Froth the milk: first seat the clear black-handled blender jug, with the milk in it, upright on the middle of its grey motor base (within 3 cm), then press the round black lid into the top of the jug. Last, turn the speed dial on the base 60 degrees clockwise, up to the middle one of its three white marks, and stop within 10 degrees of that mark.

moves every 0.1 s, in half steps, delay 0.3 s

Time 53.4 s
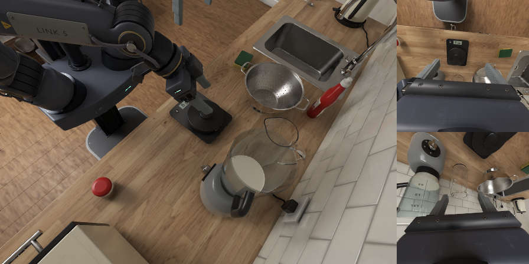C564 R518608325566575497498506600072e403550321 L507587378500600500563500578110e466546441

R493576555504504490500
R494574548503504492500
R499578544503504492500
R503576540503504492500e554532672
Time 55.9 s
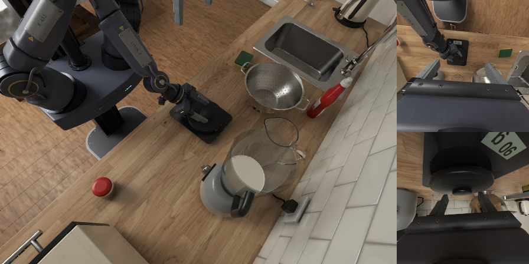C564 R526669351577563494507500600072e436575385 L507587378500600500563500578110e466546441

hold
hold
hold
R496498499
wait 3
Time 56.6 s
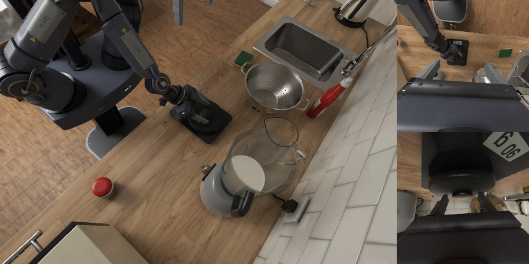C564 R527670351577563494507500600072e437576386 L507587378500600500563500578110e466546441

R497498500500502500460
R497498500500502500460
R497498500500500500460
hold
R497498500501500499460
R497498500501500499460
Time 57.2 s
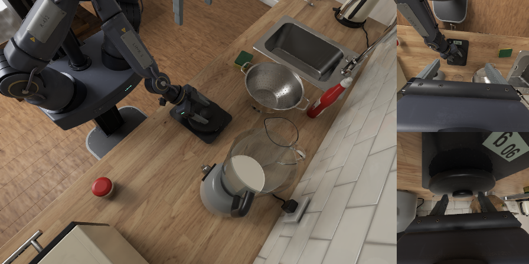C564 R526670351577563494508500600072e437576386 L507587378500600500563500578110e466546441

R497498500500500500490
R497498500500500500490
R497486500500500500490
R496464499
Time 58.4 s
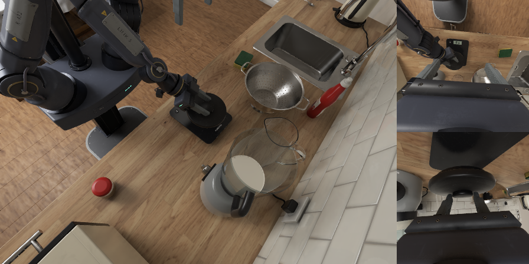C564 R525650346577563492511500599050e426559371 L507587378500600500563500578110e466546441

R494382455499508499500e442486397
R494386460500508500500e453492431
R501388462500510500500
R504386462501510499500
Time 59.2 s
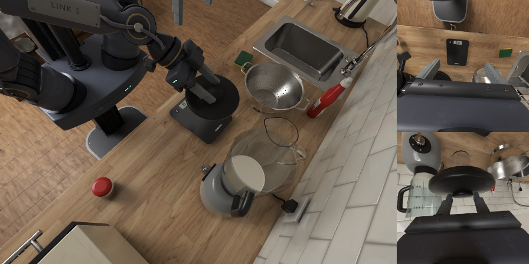C564 R524604328576563482523500597050e404547332 L507587378500600500563500578110e466546441

R540416435499510499500
R549438419500510500500
R552468408500508497500
R548492404500508497500
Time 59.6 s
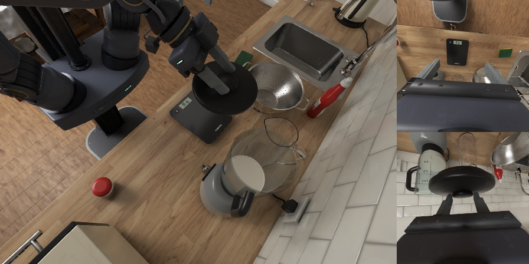C564 R528582319574563477529500596050e406549329 L507587378500600500563500578110e466546441

R537510409
R528518418499506499500
R523520432
R518520442499504499500
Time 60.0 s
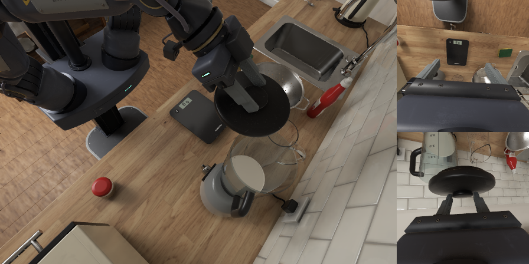C564 R538575301573563473535500594050e420556325 L508587378500600500563500578110e466546441

R513518453
R510514462500504500500
R504508476
R500504489
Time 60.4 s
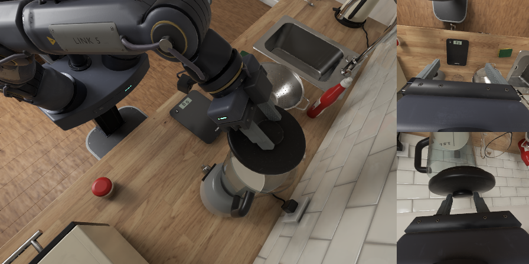C564 R544579286572563471537500593050e428564321 L507587378500600500563500578110e466546442

hold
hold
hold
hold
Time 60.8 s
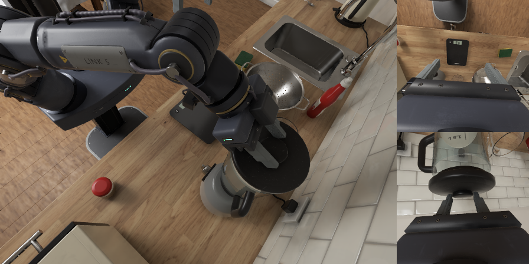C564 R546582280571563470539500592050e431567319 L507587378500600500563500578110e466546442

R496506501
R496514501
R497518500
R497520500
R497520500
R496520501
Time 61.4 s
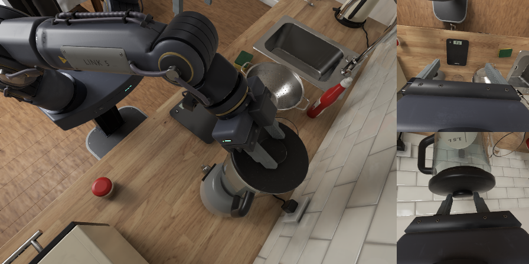C564 R546583280571563470539500592050e430567318 L507587378500600500563500578110e466546442

R497520500
R497524500
R499532499501500501500
R499534499
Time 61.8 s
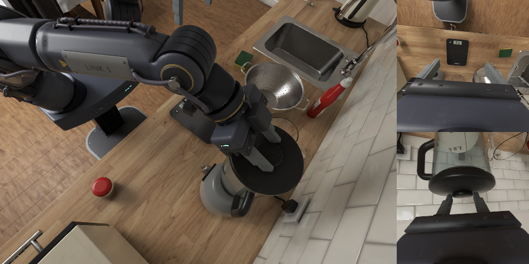C564 R546587280572563470539500592050e429566318 L507587378500600500563500578110e466546442

R499532499
hold
hold
R496514499
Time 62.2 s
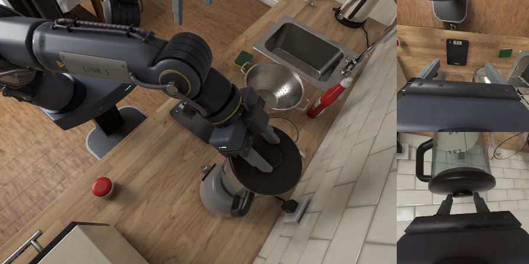C564 R546589280573561469539500592050e428565317 L507587378500600500563500578110e466546441

R493504499
R490498501
R489494500
R490492501
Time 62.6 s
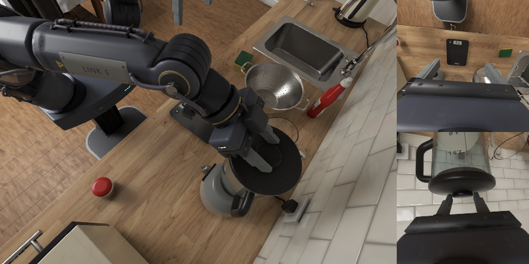C564 R546589280573560469539500592050e428565317 L507587378500600500563500578110e466546441

hold
hold
R497496500500500500515
R499498499
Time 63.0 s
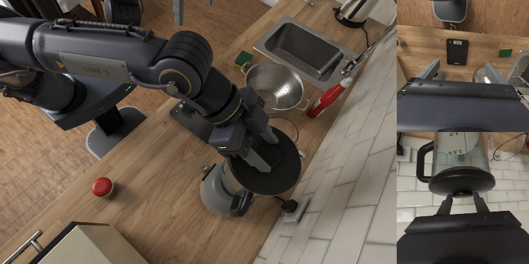C564 R545589280572563470539499592050e428565317 L508587378500600500563500578110e466546442

hold
R494498503
R482488507
R463474514
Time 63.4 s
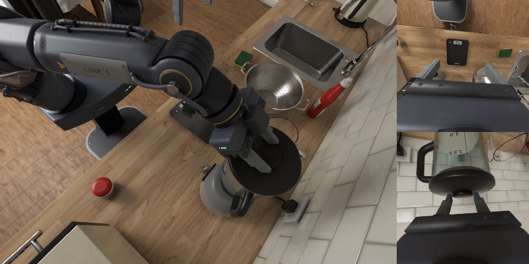C564 R545588280572563470539499592058e428566317 L507587378500600500563500578110e465546442

R442462524500502497500
R427462534500504494500
R417488544501508493500
R412522548503510492500
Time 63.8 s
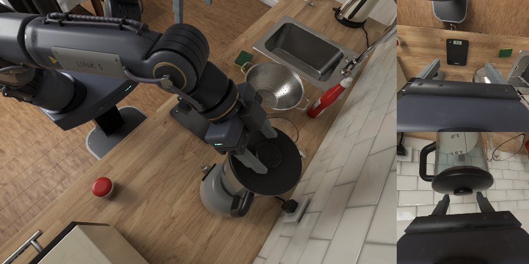C564 R542586281572563470539499592065e425563318 L508587378500600500563500578110e466546442

R422560547504510490500
R435584540504510490500
R452600531504512490500
R463602528506512489500e496488547
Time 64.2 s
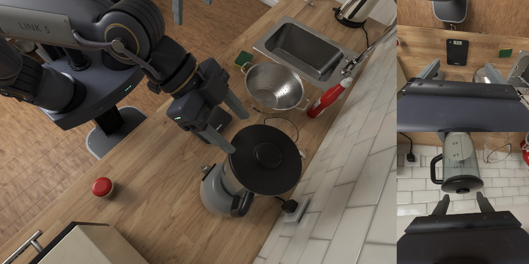C564 R527584289573559467543497590065e407551323 L507587378500600500563500578110e466546442

R476578521506508492500e509494542
R483554514503506494500e516496538
R489536506501506496500e518498538
R490534507501504496500
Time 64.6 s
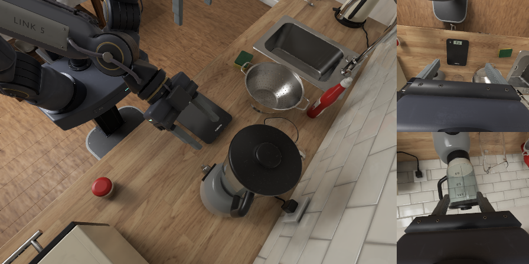C564 R517602296575554462550490586065e399546331 L507587378500600500563500578110e466546441

R492538506503504497500
R493538507503504497500
R490544504503506497500e572530646
R489538508501506496500e585556675
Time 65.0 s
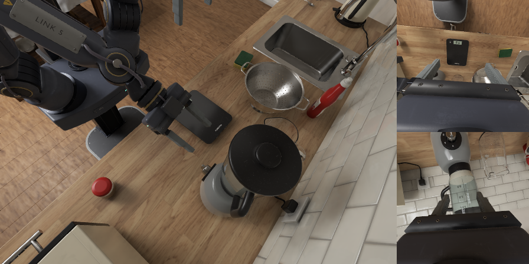C564 R514611298576552461552487584065e402546340 L507587378500600500563500578110e466546441

R490530507500506494500e577566644
R492532503500506494500e558560592
R492538497501506493500e547550555
R490556501501506493500
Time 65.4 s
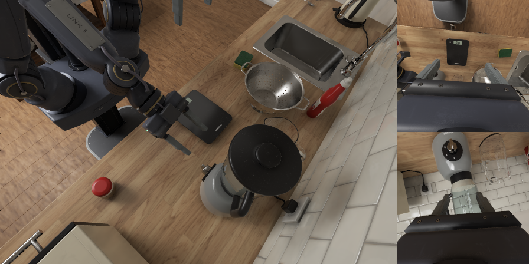C564 R513621300576551459555485582065e415551366 L507587378500600500563500578110e466546441

R492580506503508492500
R494594506501508490500
R496596501501510490500e569618555
R497586497503508492500e555608541
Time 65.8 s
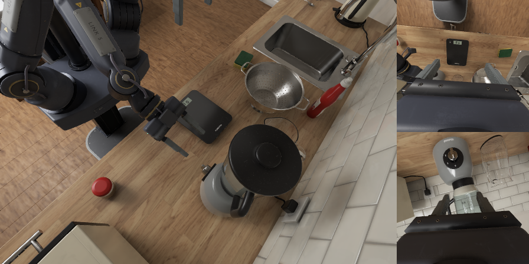C564 R512628300576548457557482580065e426563381 L507587378500600500563500578110e466546441

R500576497503506494500e544592524
R506562494503504494500e534572511
R510550493501504496500e528560503
R508536492e520542500
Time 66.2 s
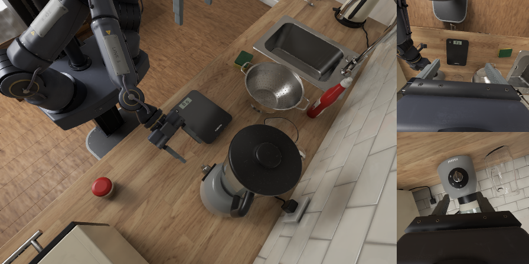C564 R512649301577544453560477576065e440586393 L508587378500600500563500578110e466546441

hold
R499502499
hold
hold
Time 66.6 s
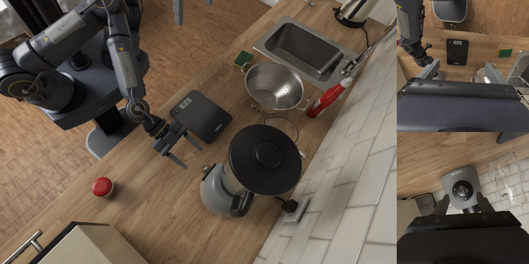C564 R514660300576542451562474574065e446599394 L508587378500600500563500578110e466546441

R513504490
R527508479
R535510470
R534508472
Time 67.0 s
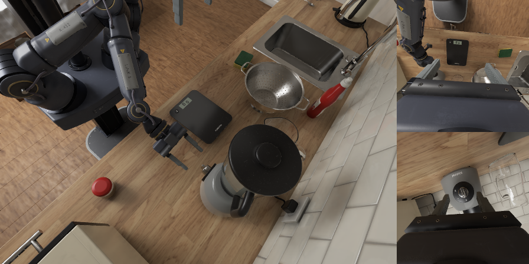C564 R514660299576542451562474574065e446599394 L507587378500600500563500578110e466546441

R528508477e518514476
R520506483
R510502490
R503498497
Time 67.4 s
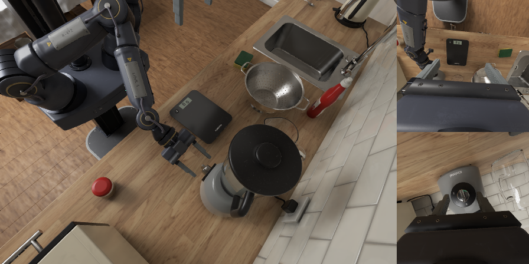C564 R521662294576543451562474574065e451600387 L508587378500600500563500578110e466546441

hold
hold
R497498500501500499460
R497498500501500499460
R497498500500500500460
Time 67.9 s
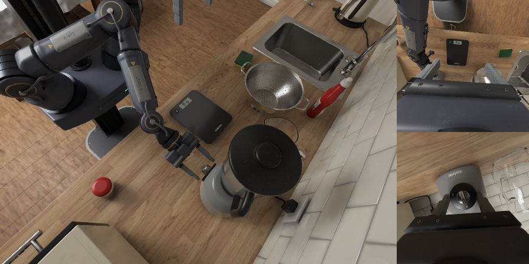C564 R524663292576542451562474574065e452602385 L507587378500600500563500578110e466546441

hold
R497498500
R497498500500500500460
R497498500500500500461
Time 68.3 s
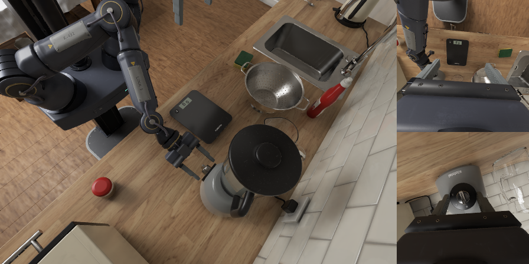C564 R524663292576543451562474574061e452602385 L507587378500600500563500578110e466546441

hold
R497498500506500494500
R497498500517500486500
R497498500527502479500
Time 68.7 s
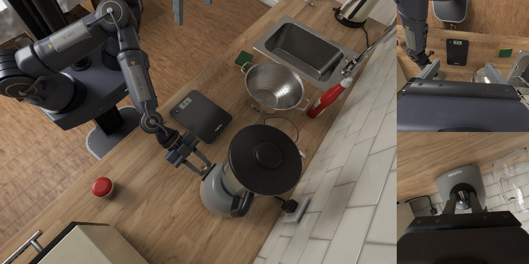C564 R524663292576543451562474574032e452602385 L507587378500600500563500578110e466546441

R497498500530502476500e508486469
R499498501528502477500
R499498501528502477500
R499498501528502477500e507488467
